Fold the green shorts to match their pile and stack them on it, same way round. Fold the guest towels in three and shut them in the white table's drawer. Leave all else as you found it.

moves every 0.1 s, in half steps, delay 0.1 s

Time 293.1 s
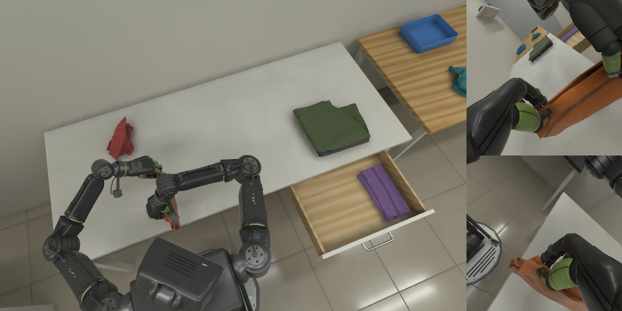C565 R436777317522597508410523464004t515540623i521558626m503559626r487553622l473553610e512745347 L420778356521597509409523464000t519455622i520437627m504443625r487449622l473447609e352752281

B481435500
B481432500
B481431500
B480430500
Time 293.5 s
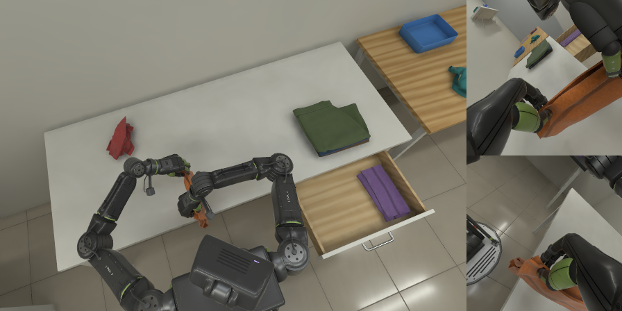C565 R466777318521597509410523464004t515540623i521558626m503559626r487553622l473553610e541745348 L450777358521597509409523464000t519455622i520437627m504443625r487449622l473447609e381752282

B480429499
B480428500
B480427500
B479426500
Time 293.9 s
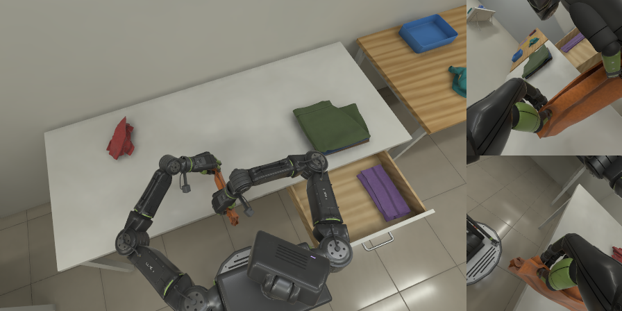C565 R498777320521597508410523464004t515540623i521558626m503559626r487553622l473553610e573745350 L482778360521597509409523464000t519455622i520437627m504443625r487449622l473447609e413752284

B479426500
B479426500
B479426500
B480427500
